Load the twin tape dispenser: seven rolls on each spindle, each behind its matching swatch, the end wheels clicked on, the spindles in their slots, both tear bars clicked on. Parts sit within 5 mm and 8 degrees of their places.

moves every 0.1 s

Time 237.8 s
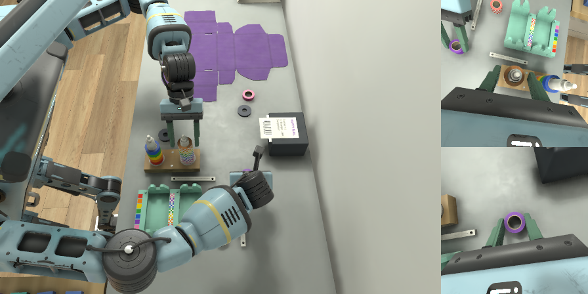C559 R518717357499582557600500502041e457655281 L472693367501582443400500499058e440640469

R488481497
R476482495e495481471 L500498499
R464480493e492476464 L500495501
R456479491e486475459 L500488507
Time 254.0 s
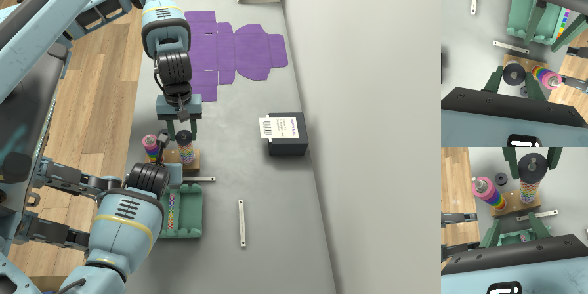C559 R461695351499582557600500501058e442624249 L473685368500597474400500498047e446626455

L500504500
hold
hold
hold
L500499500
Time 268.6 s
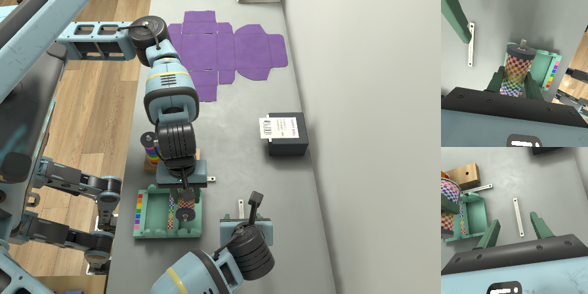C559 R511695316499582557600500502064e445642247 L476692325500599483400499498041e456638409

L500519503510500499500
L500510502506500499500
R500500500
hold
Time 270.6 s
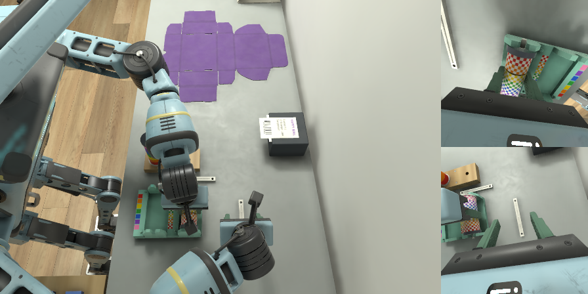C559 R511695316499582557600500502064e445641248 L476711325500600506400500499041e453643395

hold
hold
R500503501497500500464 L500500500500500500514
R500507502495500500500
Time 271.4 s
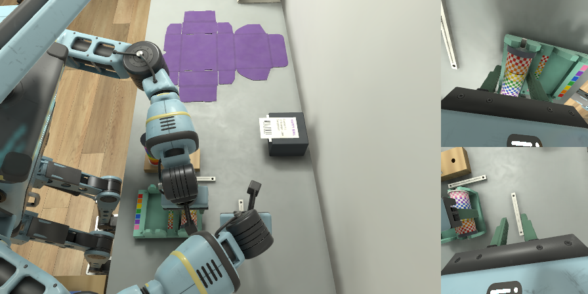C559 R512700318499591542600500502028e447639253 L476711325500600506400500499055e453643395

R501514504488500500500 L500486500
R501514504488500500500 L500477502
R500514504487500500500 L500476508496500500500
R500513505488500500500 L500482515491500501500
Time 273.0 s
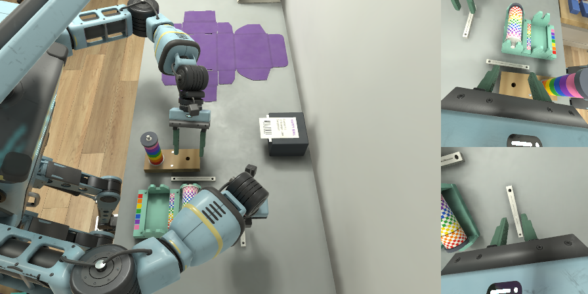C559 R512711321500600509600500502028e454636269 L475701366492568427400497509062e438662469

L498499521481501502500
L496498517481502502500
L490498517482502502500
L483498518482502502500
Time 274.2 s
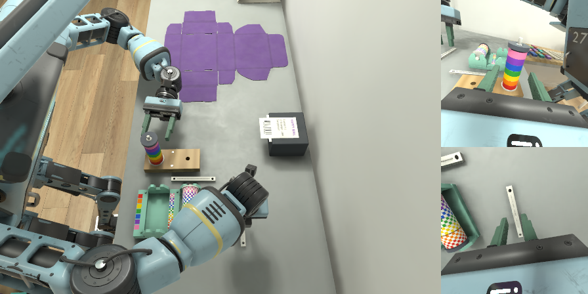C559 R512711321500600509600500502028e454636269 L450698377485505401401500515062e404684486

hold
hold
L499501494
L498501487
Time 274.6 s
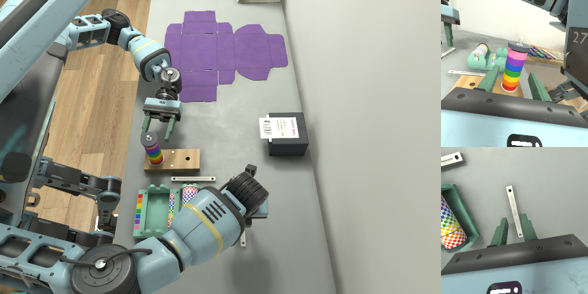C559 R512711321500600509600500502028e454636269 L449698375484505401401500516062e405684486

L497501482
L497502481
L497502483
L498501487
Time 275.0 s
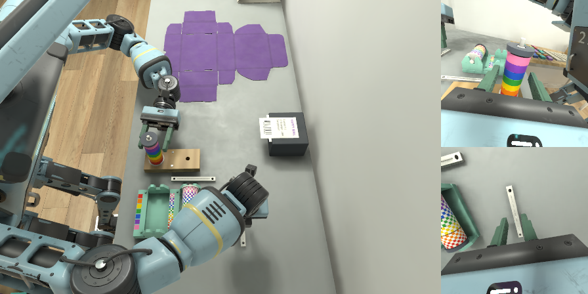C559 R512711321500600509600500502028e454636269 L448698368484505401401500516062e408687482

L499500493
hold
hold
L500500500500500500468
hold
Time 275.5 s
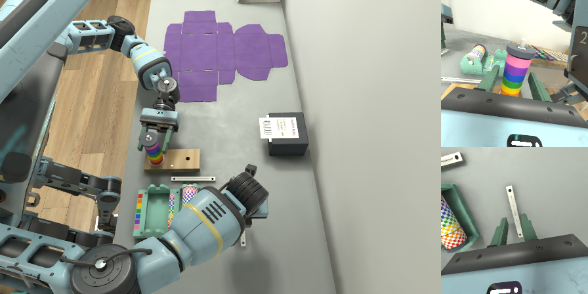C559 R512711321500600509600500502028e454636269 L448698367484505401401500516059e409688481

hold
hold
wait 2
L500499500
L500492500
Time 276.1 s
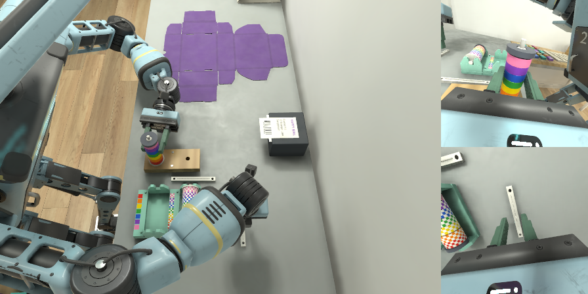C559 R512711321500600509600500502028e454636269 L448698367484505401401500516041e409688481

L500485499
L500484497502500499500
L501485495505499499500
L501484491510499499500
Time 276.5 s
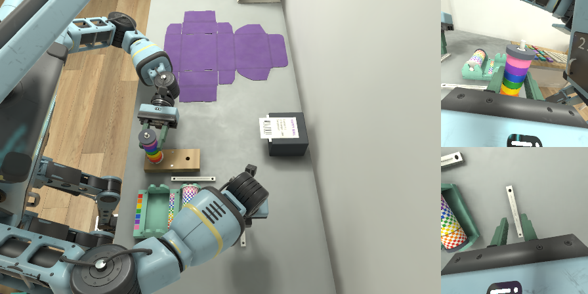C559 R512711321500600509600500502028e454636269 L448692365485509402401500516041e412684483

L502482487514499499500e527466501
L502479483516498499500
L502478480517497498500
L503481477518498498500
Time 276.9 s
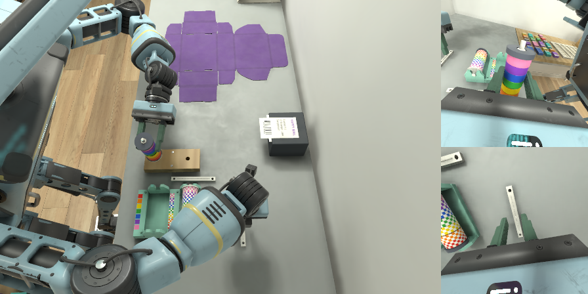C559 R512711321500600509600500502028e454636269 L449684358487532406401498513041e425667481

L503485475517498499500
L502491476517498499500
L502496479518498499500
L503499479518498499500e526459465
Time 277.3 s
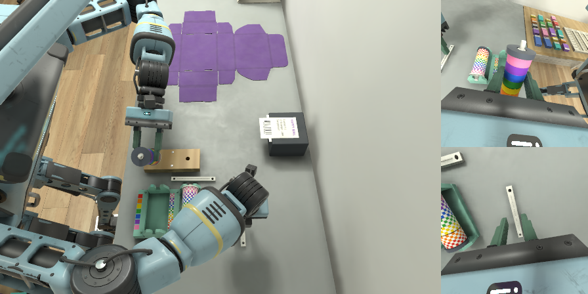C559 R512711321500600509600500502028e454636269 L450680349489553416401497511041e440649469

L503501477518498498500
L502502475518497498500
L502503473518497498500
L502502472517498498500
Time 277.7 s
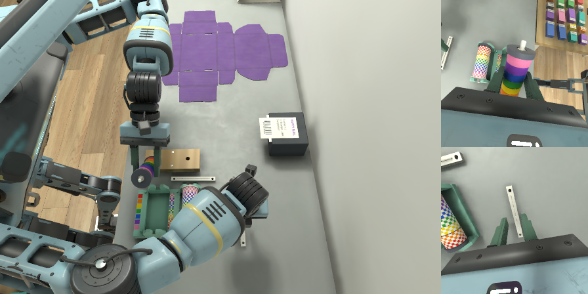C559 R512711321500600509600500502028e454636269 L451681338493575434400497506041e450633449

L502501473517498499500
L502502478518498499500
L502504484518498498500
L501510486517498498500
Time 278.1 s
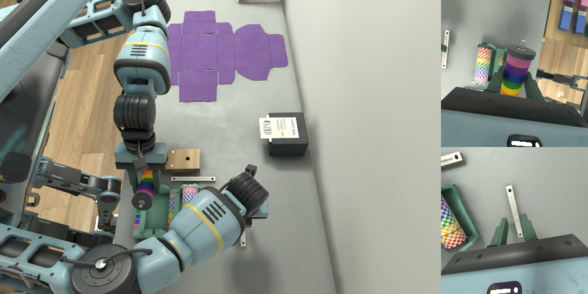C559 R512711321500600509600500502028e454636269 L452683327497591460400497502041e454623427

L501517487517499498500
L501526493517499498500e496495459
L501529500516498499500
L501524503513498499500
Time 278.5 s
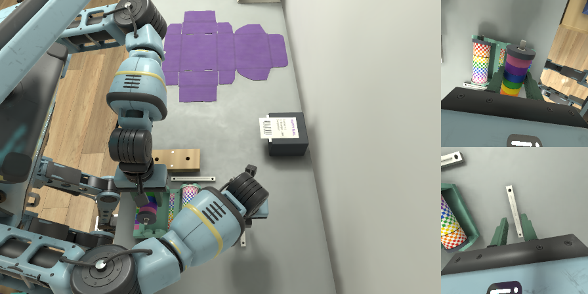C559 R512711321500600509600500502028e454636269 L453693324499599484400499499041e453622408

L500516502509499499500
L500508501
L500502500501500500500
hold
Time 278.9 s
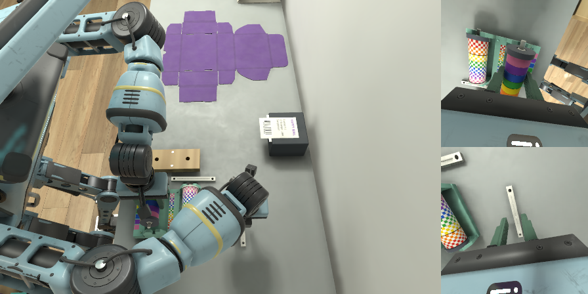C559 R512711321500600509600500502028e454636269 L453698324500600493400500498041e452623404

hold
L500501501502501500500
L500504501503501500500
L500507500
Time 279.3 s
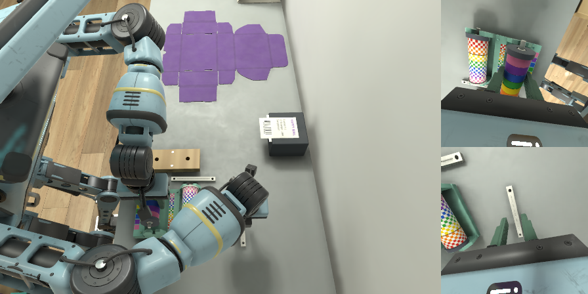C559 R512711321500600509600500502028e454636269 L453698325500600495400500499041e452623402

L500508499
L500507502501500500500
L500505504502500500500
L500504503503500500500
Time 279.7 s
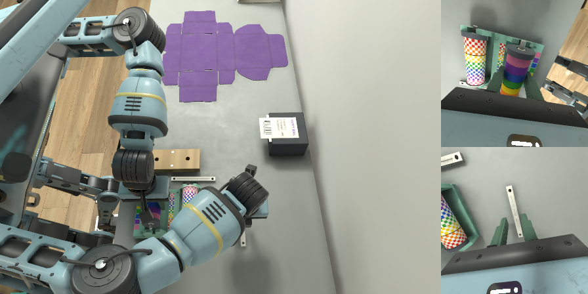C559 R512711321500600509600500502028e454636269 L453701325500600497400500499041e452625402

L500505501504500500500
L500508500505500500500
L499510499505500499500e499509489
L500512499505500499500e501517491
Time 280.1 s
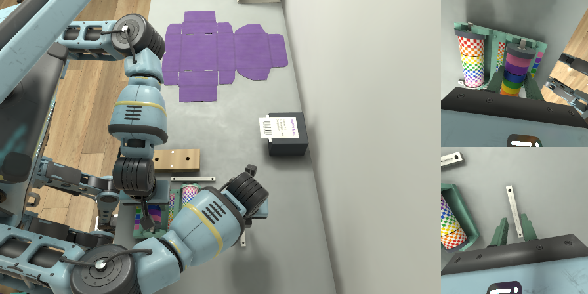C559 R512711321500600509600500502028e454637269 L453705325500600504400500499041e452627398

L500513499504500500500e503522494
L500513500e502518496
L500512500e502513501
Le501508500
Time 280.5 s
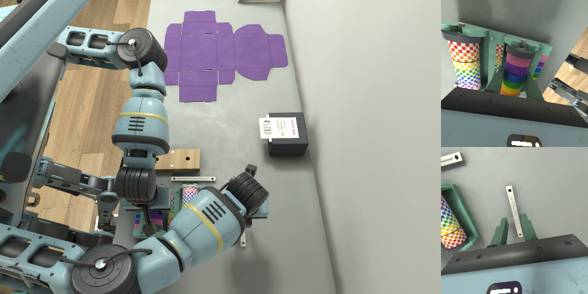C559 R512711321500600509600500502028e454636269 L453711325500600507400500499041e453635396

hold
L500499500
hold
hold
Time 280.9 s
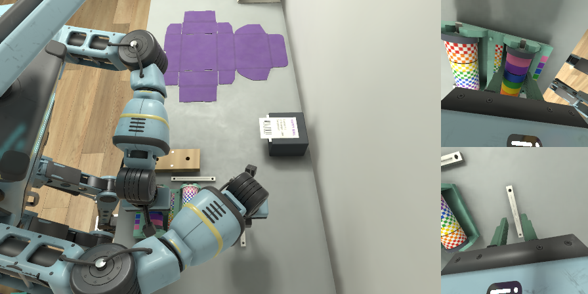C559 R512711321500600509600500502028e454636269 L453711325500600507400500499041e453636396

L500500500500500500514
L500500500
hold
hold
hold
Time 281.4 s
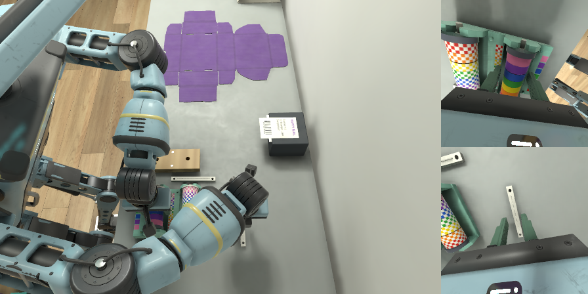C559 R512711321500600509600500502028e454636269 L453711325500600507400500499055e453636396

L500498500
L500495500
L500486500
L500477501500499500500
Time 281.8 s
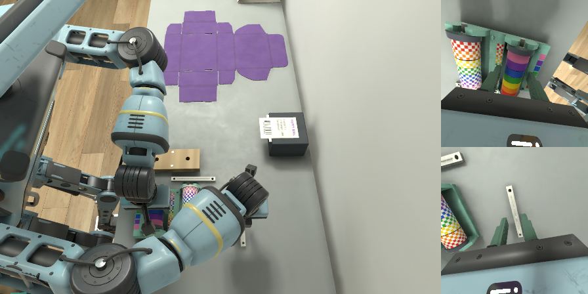C559 R512711321500600509600500502028e454636269 L453708325500600507400500499055e453634397

L503474507500496500500
L506475513500492500500
L507483516499487499500
L507490516499484498467
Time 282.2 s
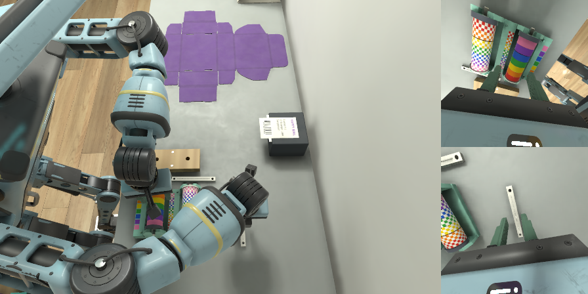C559 R512711321500600509600500502028e454636269 L455698330500600506401501487055e453628403

L508493518499482498500
L509493520498481499500
L509492522498481499500
L509492522499482499500
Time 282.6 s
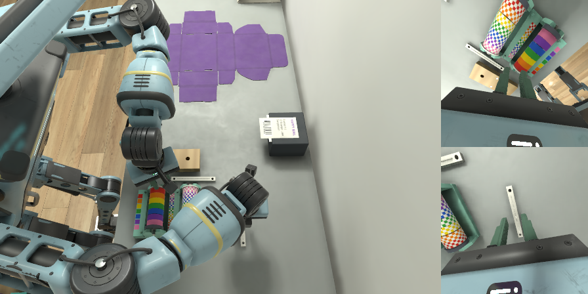C559 R512711321500600509600500502028e454636269 L459694340501600504410503457022e454625413

L509492520499482499500
L509493519498482498500
L508494518498482498500e498491518
L508496516499481499500e497490516
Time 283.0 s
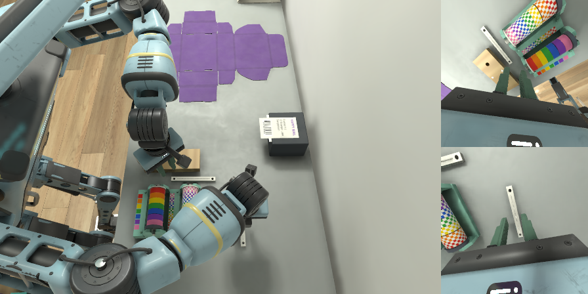C559 R512711321500600509600500502028e454636269 L462691348502600502426503433022e453621422

L508499513499481499500e498495513
L509501512499482498500
L511504511499482498500
L512509510498482499500
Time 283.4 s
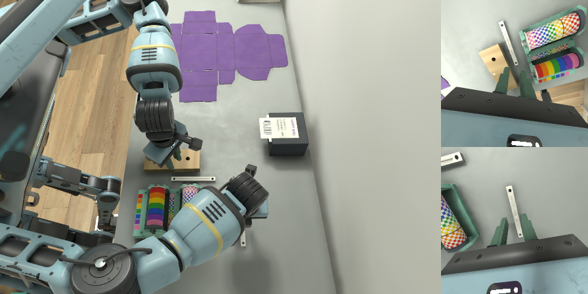C559 R512711321500600509600500502028e454636269 L466692353504600501445503417022e453620427

L513515507498482499500
L513518504499482498500
L513520500499482498500
L512522498498482498500
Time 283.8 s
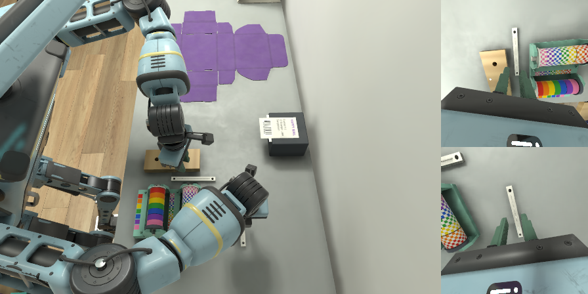C559 R512711321500600509600500502028e454636269 L472701355506600500473502404022e454624428

L512522498498482498500
L512520498499482499500
L509516498499486499500
L506511499499491499500
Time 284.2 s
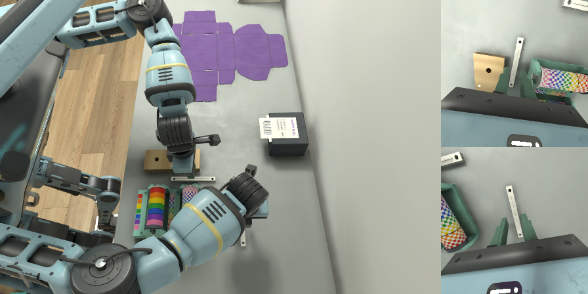C559 R512711321500600509600500502028e454636269 L476708354508600500495500400022e455629426

L503506500499495499500e500500499
hold
hold
L500510499
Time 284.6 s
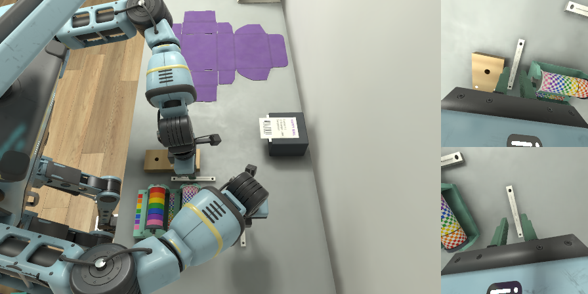C559 R512711321500600509600500502028e454636269 L477710354509600500500500400022e455629425

L500520499
L500522499
L500519499
L500512499
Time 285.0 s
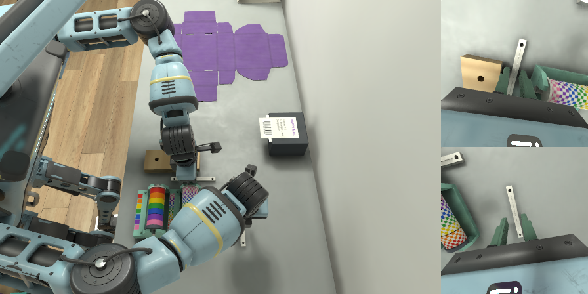C559 R512711321500600509600500502028e454636269 L477719353509600500500500400022e456634424

L500506500
L500502500
hold
hold
L500500500500499500478
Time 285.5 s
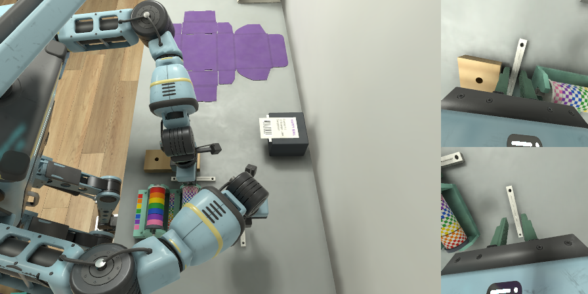C559 R512711321500600509600500502028e454636269 L477720353509600500500500400022e456635423

hold
hold
hold
L500495500
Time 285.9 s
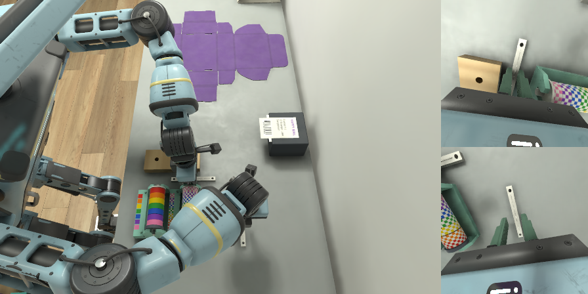C559 R512711321500600509600500502028e454636269 L477720353509600500500500400012e456635423

L500487500
L500482500500501500500
L500481500
L500481500500504500500
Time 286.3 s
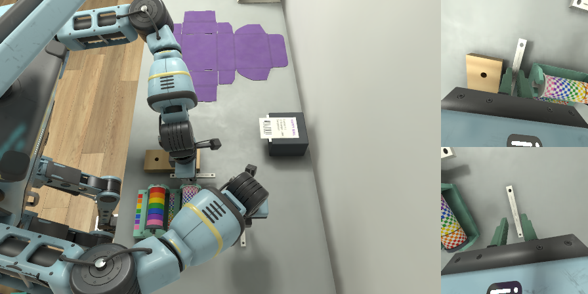C559 R512711321500600509600500502028e454636269 L477713353509600500500500400012e455631424

L500482499500510500500
L500482500501514500500
L500477500500517500500
L498474498500518501500e497487504
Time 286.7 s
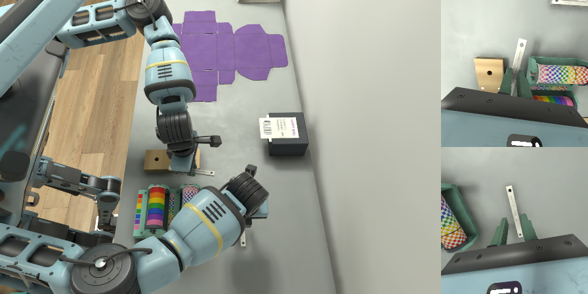C559 R512711321500600509600500502028e454636269 L477706353509600499483500401012e455627427

L495476496500518501500e497487501
L492480493500518500500
L490485492500518500500
L488490491500517500500
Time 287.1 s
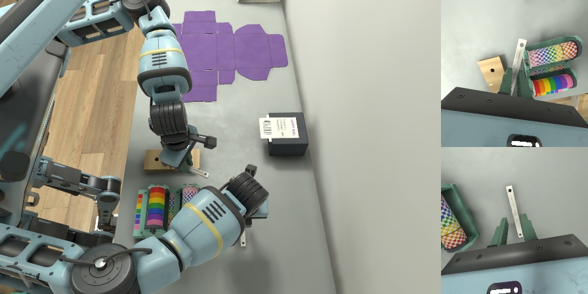C559 R512711321500600509600500502028e454636269 L475696351508600496457500410012e454623427

L487495490500517500500
L485498488500518500500
L483500486500518500500
L481500485500517500500
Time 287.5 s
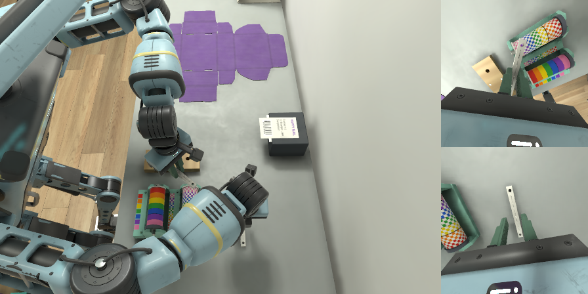C559 R512711321500600509600500502028e454636269 L468694345506600494432500427012e454623424

L480500484500518500500
L479500484500518500500
L480500485500517500500
L482500486500518500500
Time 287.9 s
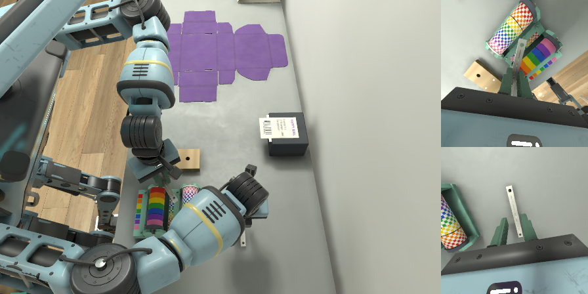C559 R512711321500600509600500502028e454636269 L459694338505600493415500448012e454624419

L485501488500518500500
L484504488500518501500
L480507485500518501500e500504486
L478511483500517500500e499504481
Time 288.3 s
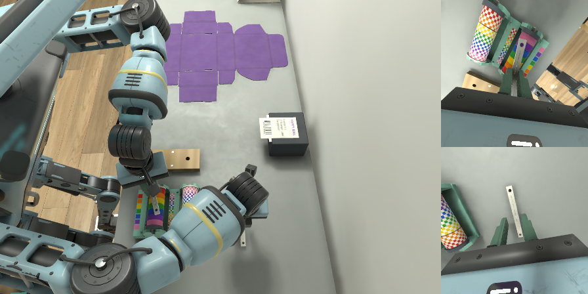C559 R512711321500600509600500502028e454636269 L451695332502600492403499474012e454626413

L480514484500517500500
L484514488500515500500
L489509492499511500500
L493506496499507500500
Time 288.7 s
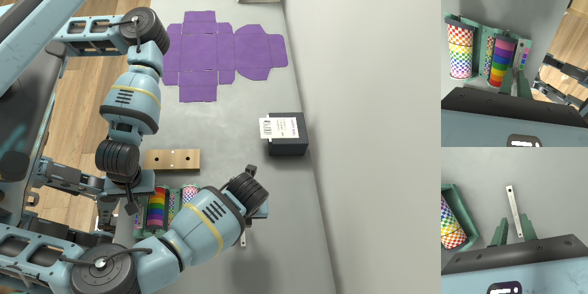C559 R512711321500600509600500502028e454636269 L444701327500600491400500496012e454629407

hold
hold
hold
L499506499501500500500
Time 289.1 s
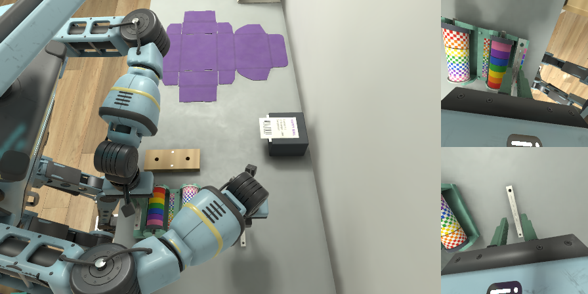C559 R512711321500600509600500502028e454636269 L443701326500600491400500498012e454629406

L498512499502501500500
L499516499
L500518500
L500516500
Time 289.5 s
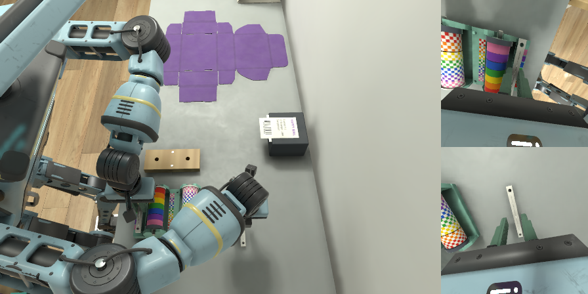C559 R512711321500600509600500502028e454636269 L443707326500600493400500499012e455633404

L501512500
L501506500
hold
L500500500
hold
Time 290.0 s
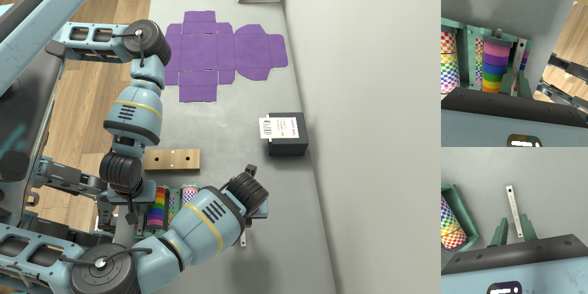C559 R512711321500600509600500502028e454636269 L443711326500600492400500499012e455635404

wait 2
L500502500499500500500
L500505500
L500508501
L500510500
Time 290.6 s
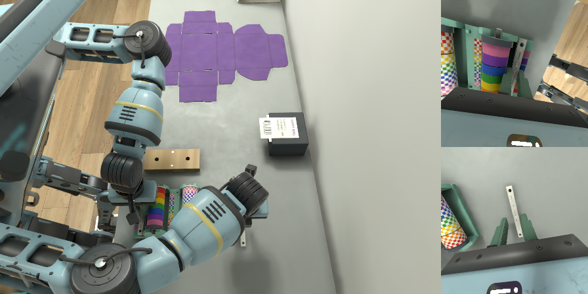C559 R512711321500600509600500502028e454636269 L443713326500600491400500499012e455636404

L500510500
L500513500
L500516500
hold
